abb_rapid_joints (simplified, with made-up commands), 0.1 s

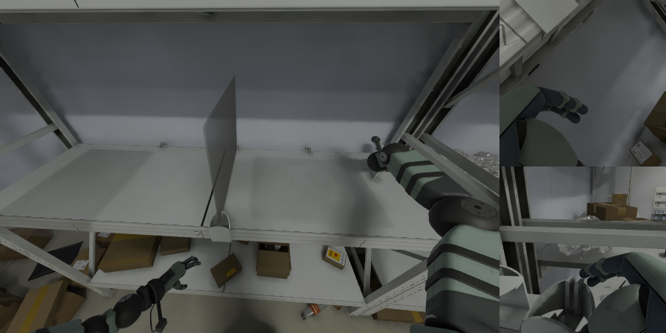R joints 103 52 71 50 53 48 21, 626 -647 1127, 69 -40 -60, -38 -91 17, 80, tips 12 -7 104, 20 86 105, 5 86 105, -8 33 55. L joints 56 73 63 119 -25 7 -116, 386 182 851, 25 -36 -90, -75 51 -42, 70, tips 13 2 104, 20 -81 106, 5 -80 105, -8 -34 55. Torso joints 802. Base. Head -6 39. Camera 140 -10 1547, 77 -8 -63, -10 -99 0
T_ROB_R: MoveAbsJ [102.6,52.0,70.6,49.6,53.1,48.5,20.7], v10, fine, tool0;
T_ROB_R: g_MoveTo 80.3;
T_ROB_R: Set_thumb [12.2,-7.2,104.0];
T_ROB_R: Set_index [19.9,85.6,105.2];
T_ROB_R: Set_middle [5.2,85.9,105.1];
T_ROB_R: Set_ring [-8.5,33.5,55.2];
T_ROB_L: MoveAbsJ [55.8,72.8,63.1,119.0,-24.7,7.2,-115.7], v10, fine, tool0;
T_ROB_L: g_MoveTo 69.7;
T_ROB_L: Set_thumb [12.6,1.7,104.1];
T_ROB_L: Set_index [19.6,-80.8,105.6];
T_ROB_L: Set_middle [5.4,-80.3,105.1];
T_ROB_L: Set_ring [-8.3,-33.7,55.2];
Set_torso [802.3];
Set_base [0.0,0.0,0.0];
Set_head [-6.0,39.0];

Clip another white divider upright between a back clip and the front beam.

T_ROB_R: MoveAbsJ [100.2,48.9,69.9,42.8,49.0,45.3,18.1], v300, fine, tool0;
T_ROB_R: Set_thumb [12.3,-7.2,103.9];
T_ROB_R: Set_index [19.8,85.6,105.8];
T_ROB_R: Set_middle [5.2,85.8,105.6];
T_ROB_R: Set_ring [-8.5,33.5,55.1];
T_ROB_L: MoveAbsJ [55.7,72.9,63.0,119.2,-24.8,7.2,-115.8], v10, fine, tool0;
T_ROB_L: g_MoveTo 69.8;
T_ROB_L: Set_thumb [12.6,2.1,104.1];
T_ROB_L: Set_index [19.6,-81.2,105.2];
T_ROB_L: Set_middle [5.4,-79.8,105.0];
T_ROB_L: Set_ring [-8.3,-33.7,55.3];
Set_head [-5.9,39.0];
